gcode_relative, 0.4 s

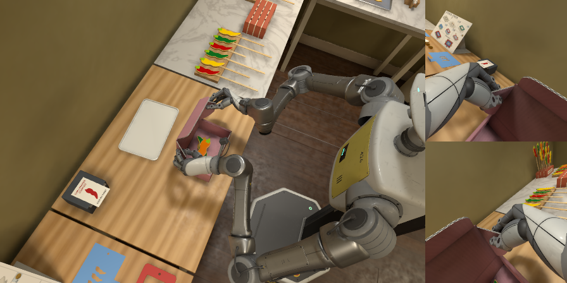R 646 -128 181, 71 41 -57, 50 -86 1, 0, tips 17 42 134, 25 58 136, 7 58 135, -12 57 132. L 657 118 181, 66 -48 -57, -59 -81 -1, 1, tips 17 -42 134, 26 -58 136, 6 -59 135, -12 -57 132. Base. Camera 469 557 1145, 9 -48 -87, -92 -37 11

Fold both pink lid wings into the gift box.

T1 G91 G1 X-18.4 Y21.5 Z-5.6 A-0.3 B-2.3 C0.0 S0.0
T1 M100 (thumb) -0.6 -1.0 0.5
T1 M100 (ring) 0.6 -0.6 -1.0
T2 G91 G1 X-21.3 Y-19.7 Z-5.3 A-0.1 B-2.4 C0.2 S0.0
T2 M100 (ring) -0.2 -1.5 0.4
